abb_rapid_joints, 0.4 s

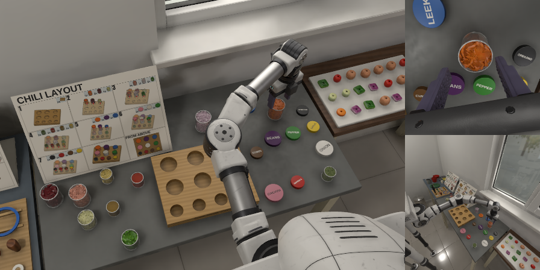R joints -4 98 91 66 82 93 104, 800 -307 96, 0 0 -100, 25 -97 0, 63. Torso joints 567. Base. Camera 109 241 1165, 50 -20 -84, -33 -94 3
MoveAbsJ [-4.4,98.0,90.6,65.8,82.4,92.8,104.3], vmax, fine, tool0;
g_MoveTo 63.1;
Set_torso [567.4];
Set_base [0.0,0.0,0.0];

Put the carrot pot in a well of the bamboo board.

MoveAbsJ [-3.2,97.1,91.3,64.0,83.3,91.6,104.5], vmax, fine, tool0;
Set_base [-0.1,0.2,0.0];
